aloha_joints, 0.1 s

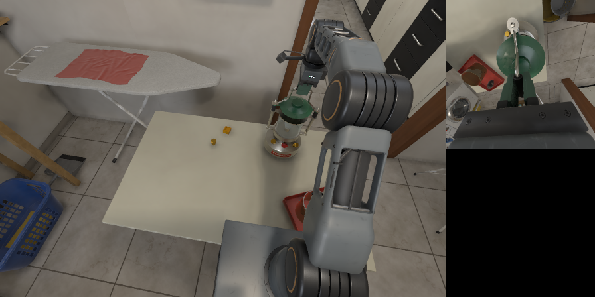R joints 1 40 66 0 74 -87, 621 -11 334, 0 1 -100, 100 -8 0, 13. Torso joints 576. Base. Camera 11 177 812, 56 8 -83, 15 -99 0
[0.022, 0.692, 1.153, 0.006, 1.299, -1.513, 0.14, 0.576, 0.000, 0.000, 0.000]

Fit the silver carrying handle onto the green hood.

[0.022, 0.693, 1.153, 0.006, 1.297, -1.513, 0.32, 0.576, 0.000, 0.000, 0.000]
